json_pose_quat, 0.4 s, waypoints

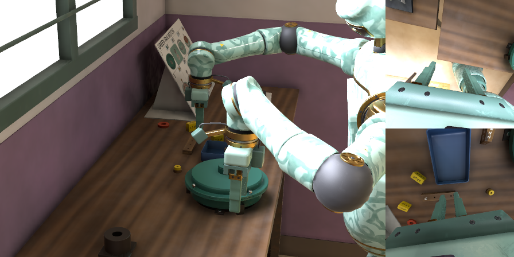R 587 -291 95, 0 1 -100, -13 99 1, 20. L 383 328 191, 1 1 -100, -4 -100 -1, 66. Base. Camera 240 1477 801, 19 -91 -37, -98 -21 1
{"right": {"position": [0.587, -0.291, 0.095], "rotation": [0.002, -0.068, 0.998, 0.003], "gripper": 0.020}, "left": {"position": [0.383, 0.328, 0.191], "rotation": [0.007, -1.000, 0.019, -0.007], "gripper": 0.066}, "base": [0.000, 0.000, 0.000]}

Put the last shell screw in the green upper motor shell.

{"right": {"position": [0.612, -0.385, 0.069], "rotation": [0.004, -0.296, 0.955, 0.004]}, "left": {"position": [0.384, 0.328, 0.191]}}
